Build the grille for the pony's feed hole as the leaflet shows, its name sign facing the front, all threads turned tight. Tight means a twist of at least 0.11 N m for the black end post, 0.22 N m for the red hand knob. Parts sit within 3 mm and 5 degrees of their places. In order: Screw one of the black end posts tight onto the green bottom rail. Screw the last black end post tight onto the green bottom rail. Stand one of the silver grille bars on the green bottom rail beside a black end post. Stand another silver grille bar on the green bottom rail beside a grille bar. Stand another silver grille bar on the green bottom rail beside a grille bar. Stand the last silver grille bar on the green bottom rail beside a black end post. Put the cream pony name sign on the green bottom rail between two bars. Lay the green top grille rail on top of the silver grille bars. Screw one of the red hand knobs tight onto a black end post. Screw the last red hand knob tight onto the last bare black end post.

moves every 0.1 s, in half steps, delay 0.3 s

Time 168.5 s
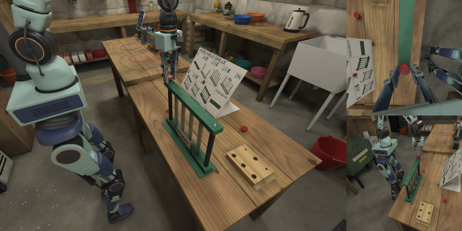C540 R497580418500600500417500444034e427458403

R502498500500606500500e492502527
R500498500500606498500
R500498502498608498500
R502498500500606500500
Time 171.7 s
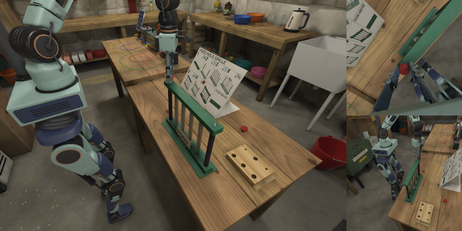C540 R497580418500600500486500401037e422476448

R500502500500474500500
R498502500500430500500
R498500500500398500500
R500500498500390500500
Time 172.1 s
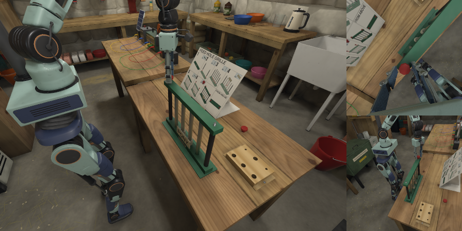C540 R497580418500600500493500400048e422475447

R500500500500390500500e503474462
R500500500500390500500
R500500500500388500500
R500500500500390502500
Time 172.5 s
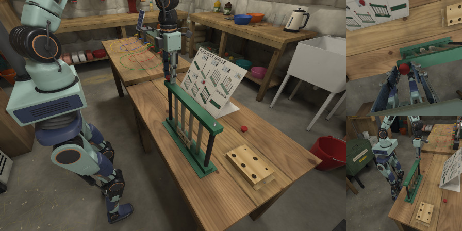C540 R497580418500600500566500425048e422469439

R498500500500388502500
R500500500500388500500
R500500500502388500500
R500500500500388500500
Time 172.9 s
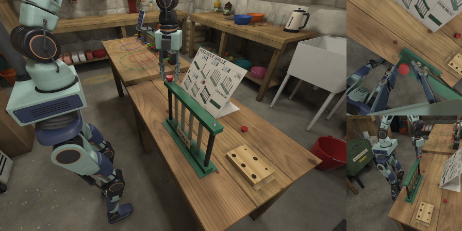C540 R497580418500600499600500498048e423464430

R500500500500388500500
R500500500500390502500e503494474
R500500500500390502500
R500500500500388500500
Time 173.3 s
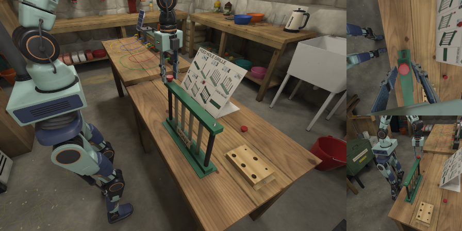C540 R497580418501600499567500574048e424461421

R500498498502390500500
R500500500500388502500
R500500500500388500500
R500500500500390500500
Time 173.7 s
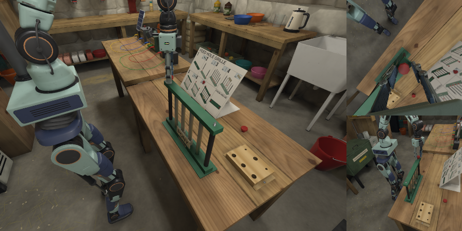C540 R497580418500600500491500600048e425460415

R498500500500388500500
R500500500500388502500
R500500500500388502500
R500500500502388500500e504498484
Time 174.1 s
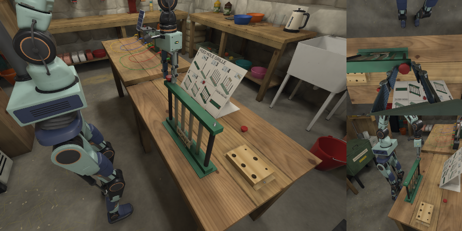C540 R497580418501600500420501560048e426459410

R500500500502388500500
R500500500500390500500
R500500500500390500500
R500500500500390500500
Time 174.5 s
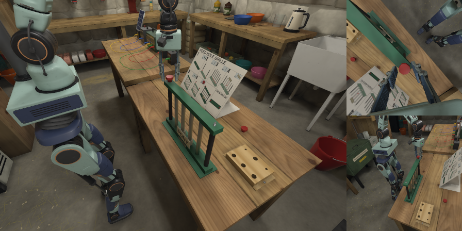C540 R497580418500600500402500480048e427458406

R500500500500388500500
R500500500500390500500
R500500500500408500500
R498500500500444500500
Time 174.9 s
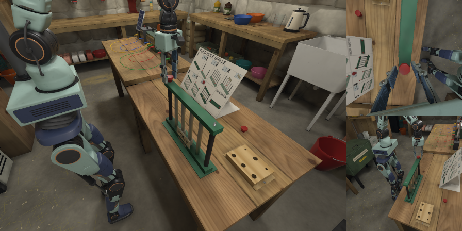C540 R497580418500600500448500414048e428458401

R500502500500476500460
R500500500500492500460
R500500500500500500460
R500500500500502500460
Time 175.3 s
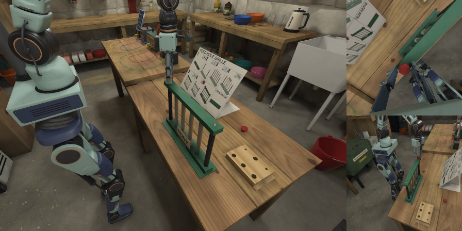C540 R497580418500600500493500400047e428458399

hold
hold
R500500500500524500500
R500500500500566500500
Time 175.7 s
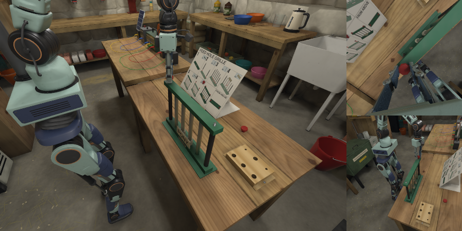C540 R497580418500600500493500400034e428458399

R500500502500596500500
R500500502500604500500
R500500502500606500500
R500500502500606500500
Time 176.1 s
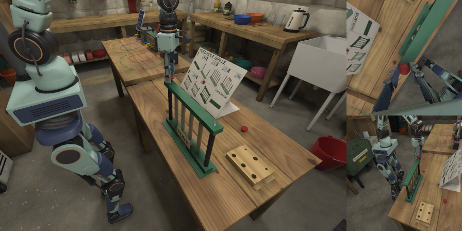C540 R497580418500600500454500411034e428458401

R500500502500604500500
R500500502500608500500e493502525
R500500502500606498500
R500500502500604498500
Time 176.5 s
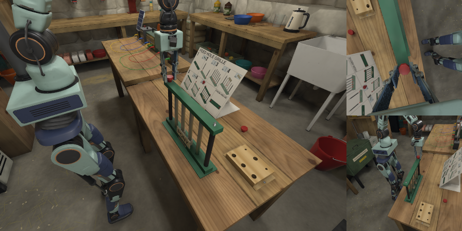C540 R497580418500600500404500472034e427458405

R502500502500604500500
R502500502498606500500
R502500502498606498500
R502498502500604498500
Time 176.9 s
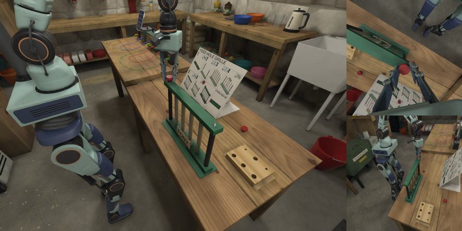C540 R497580418500600500413500549034e426459409

R502498500500604498500
R502498500498606498500e494504531
R502498500498606498500
R502498500498606500500
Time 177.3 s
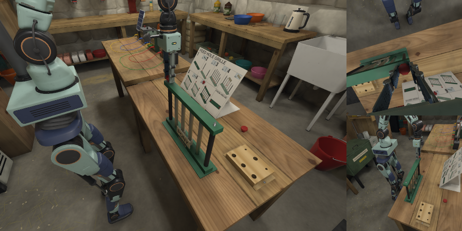C540 R497580418500600500473500596034e425460414

R502498500498604500500
R502498500498606500500
R502498500498606500500
R502498498498608500500
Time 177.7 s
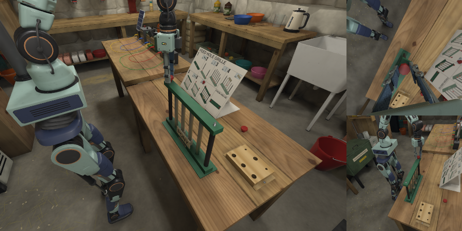C540 R497580418500600500550500586034e424461420

R502498498498606500500
R502498498498604500500e496518542
R502498498498604500500
R500498500498606500500
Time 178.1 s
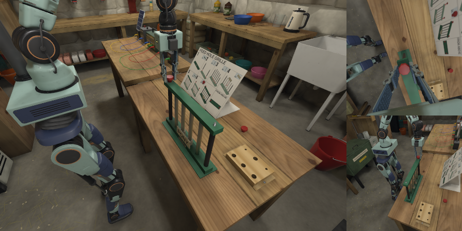C540 R497581418500600500597500525034e423463426

R500496498500606500500
R500496498500606500500
R500496500500604500500
R500496500500604500500
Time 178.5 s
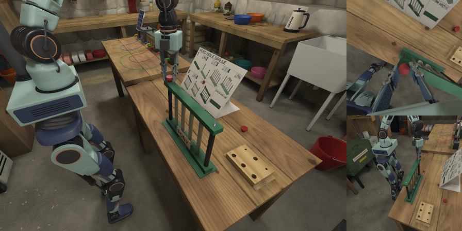C540 R497581418500600500585500448034e422467435

R500496500500606500500
R500496500500608500500e500536544
R500496500500582500500
R500496500500538500500
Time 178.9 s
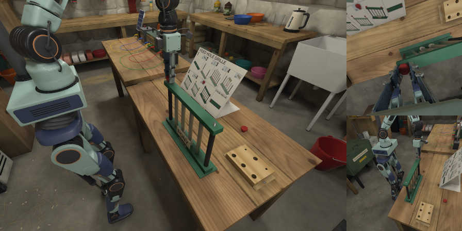C540 R497581418500600500513500401034e422472443

R500496500500510500500
hold
hold
R500496500500500500514
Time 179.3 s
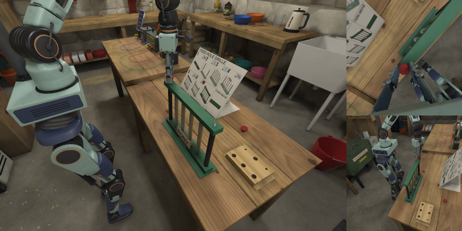C540 R497581418500600500486500401034e422477448

hold
hold
hold
R498500500500476500500
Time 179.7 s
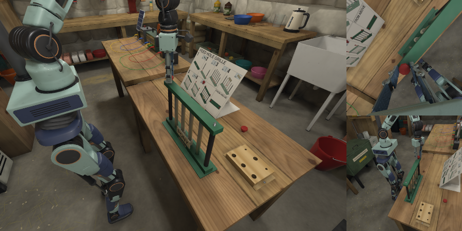C540 R497580418500600500486500401047e422476448

R498500500500434500500
R500500500500406500500
R500500500500398500500
R500500500500394500500
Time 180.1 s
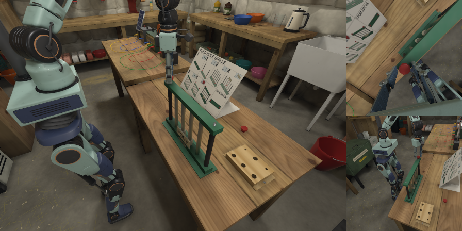C540 R497580418500600500509500400048e422474445

R500500500500394502500
R500500500500396502500
R500500500500396500500
R500500500500396500500e502482468
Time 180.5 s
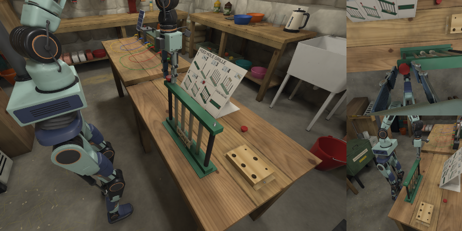C540 R497580418500600500576500435048e422468436

R500500500500396500500
R500500500502396500500
R498500498502396500500
R500500498500396500500
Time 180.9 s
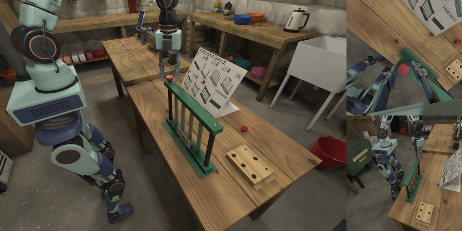C540 R497580418500600499600500508048e423464429

R500500502500396500500
R500500502500394502500
R500500500500394502500
R500500500500396500500
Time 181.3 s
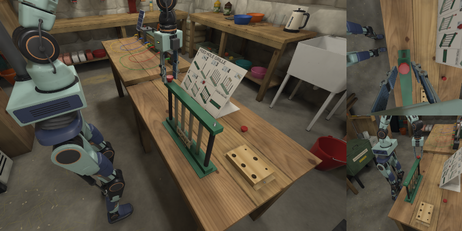C540 R497580418501600500565500576048e424461421

R500500500500396500500e501494480
R500500500500396500500
R500500500500394500500
R500500500500396502500
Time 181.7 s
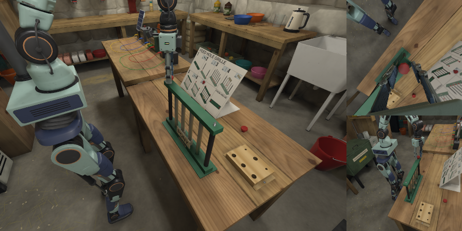C540 R497580418500600500493501600048e425460416

R498500500500396502500
R500500500502396500500
R500500500502396500500
R500500500500394500500
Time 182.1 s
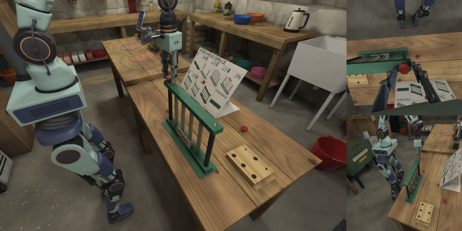C540 R497580418500600499424501565048e426459411

R500500500500396500500
R500500500500398500500
R500500500500396500500
R500500500500396500500e504500488
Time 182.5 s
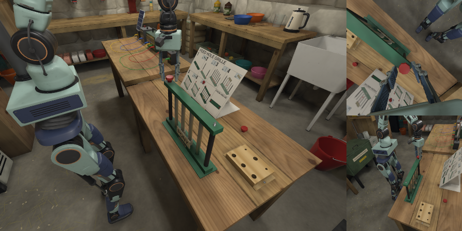C540 R497580418500600500400500491048e427458406

R500500500500398502500
R500500500500396502500
R500500498500396500500
R500500500502408500500
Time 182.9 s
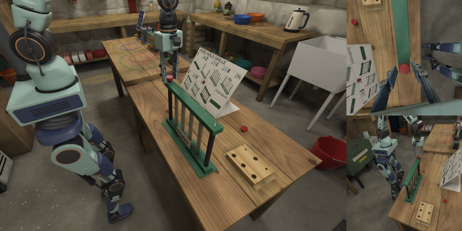C540 R497580418500600500435500424048e428458402

R500500502500434500500
R500500500500462500460
R500500500500484500460
R500500500500496500460
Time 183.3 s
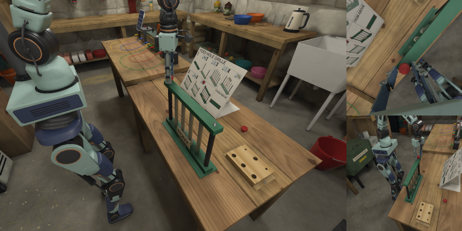C540 R497580418500600500495500400048e429458399

R500500500500500500463
hold
hold
R500500500500526500500
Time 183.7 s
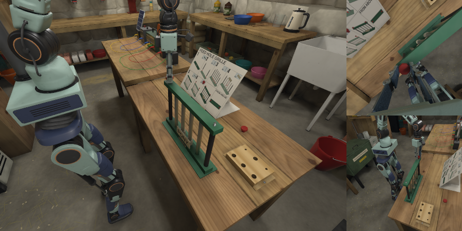C540 R497580418500600500503500400034e429458398

R500500500500570500500
R500500500500600500500
R500500502500608500500
R500500502500610500500
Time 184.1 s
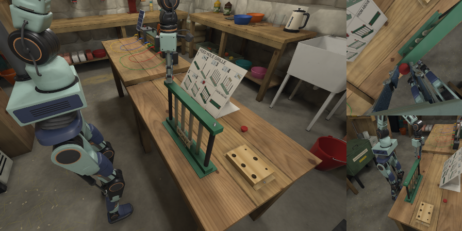C540 R497580418500600500479500402034e429458399

R500500502500612498500
R500500502500608498500
R500500502500608500500
R500500502500610500500e492502527
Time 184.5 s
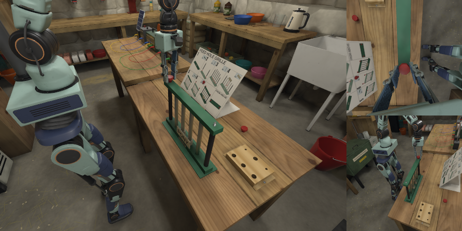C540 R497580418500600500414500449034e427458403

R500500502498612498500
R502500502498608500500
R502500502500610500500
R502500502500612498500
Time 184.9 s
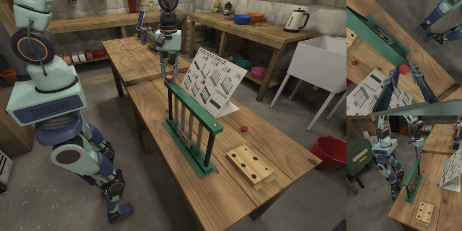C540 R497580418500600500404500528034e426459409

R502500502498610498500
R502498500498608498500
R502498500498610498500
R502498500498610500500
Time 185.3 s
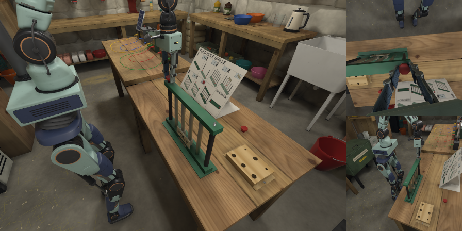C540 R497580418500600500456500590034e425459413

R502498500498608500500
R502498500498610500500e493508537
R502498500498610500500
R502498500498612500500
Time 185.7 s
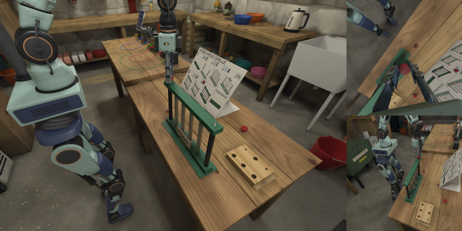C540 R497580418500600501544500590034e425460418

R502498500498612500500
R502498500498612500500
R502498498498610500500
R502498498498610500500
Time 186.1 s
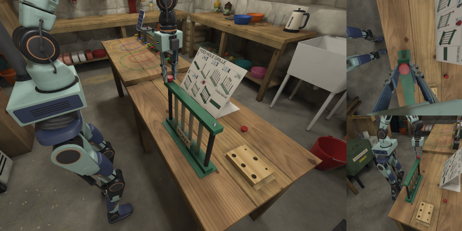C540 R497581418500600501593500538034e423463425

R500498500498610500500
R500496500500610500500e496526546
R500496500500608500500
R500496500500608502500
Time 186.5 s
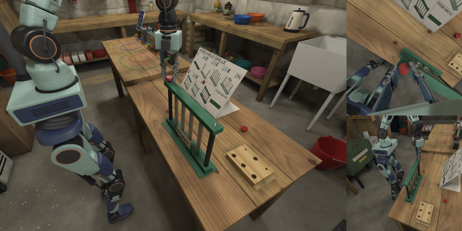C540 R497581418500600500586500448034e422466433

R500496500500612500500
R500496500500592500500
R500496500500562500500
R500496500500538500500
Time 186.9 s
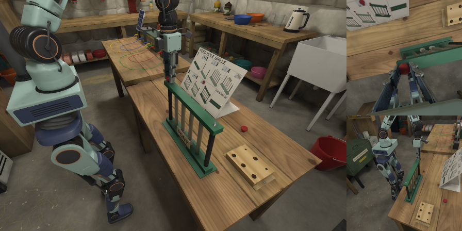C540 R497581418500600500522500402034e422472443

R500496500500522500500
R498496500500514500500
R498496500500512500500
R498496502500510500500
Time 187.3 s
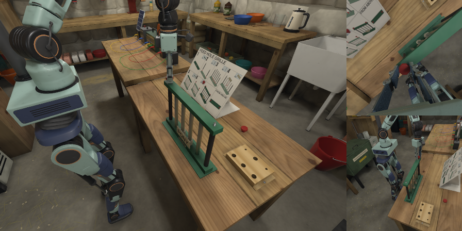C540 R497581418500600500500500400034e422475446

hold
hold
R500496502500506500518
hold
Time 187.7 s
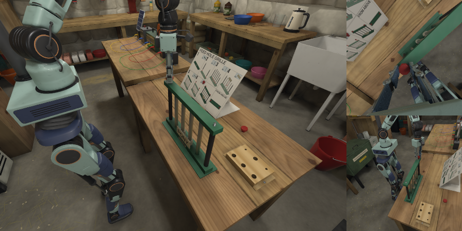C540 R497581418500600500496500400034e422475447

hold
hold
R498498498500500502500
R498480498
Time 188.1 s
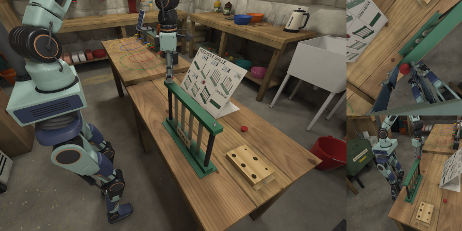C540 R497580418501600500494500400052e421475447

R502462500500496500506
R510458501500480500500
R518466500500460500500
R528476500500440500500
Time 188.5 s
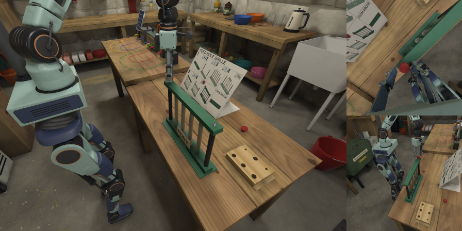C540 R497576418500600500495500400054e420474446

R534480501500424500500
R538480501500416500500
R540480503500414500500
R540488503500416500500e529502478
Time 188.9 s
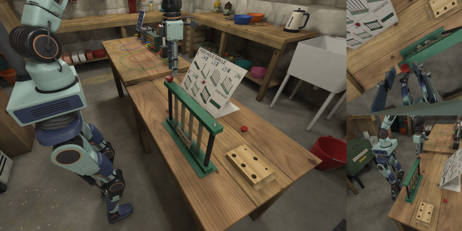C540 R503570418500600500536500407058e423470440

R542496502500416500500
R544506502500414500500
R544510502502414500500
R542512504500420500500
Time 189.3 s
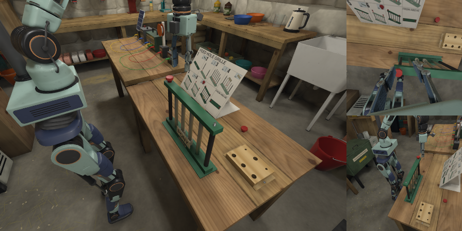C540 R511567419500600499585500447058e429471434

R540512503500424500500
R532508502500440498500
R522506501502458498500
R510502501502478500500
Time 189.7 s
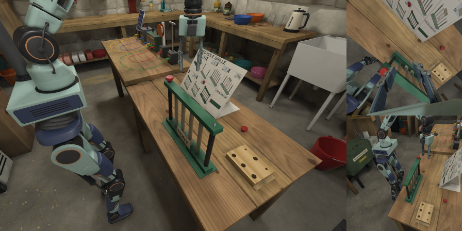C540 R522570420499600499599501511058e438474430

R504502501500494500500
hold
hold
hold
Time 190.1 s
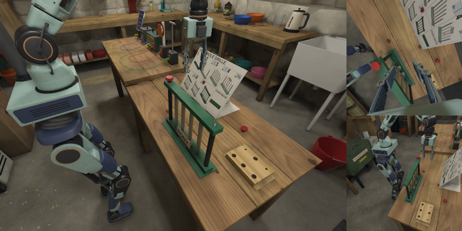C540 R524570420500600500597501525058e440475428

B504496499
B511489497
B519481495
B526475494
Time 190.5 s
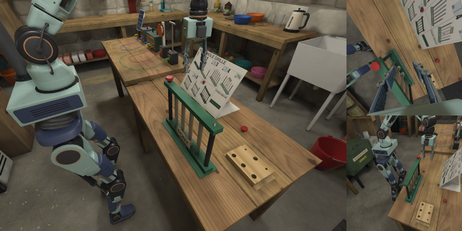C540 R525570419500600500597500525058e441475428

B531471493
B534468492
B535467491
B534468492
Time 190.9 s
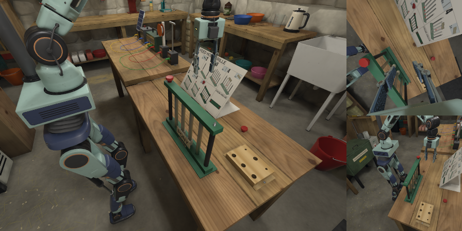C540 R541570412500600500597500523058e455474423

B530471493
B525476494
B519482495
B512489497
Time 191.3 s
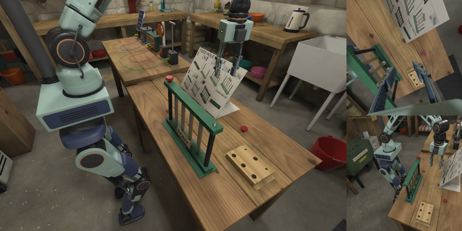C540 R559570405500600500598500521058e476475417

hold
hold
R504514501500486500500 B500500500
R516536500500468500500
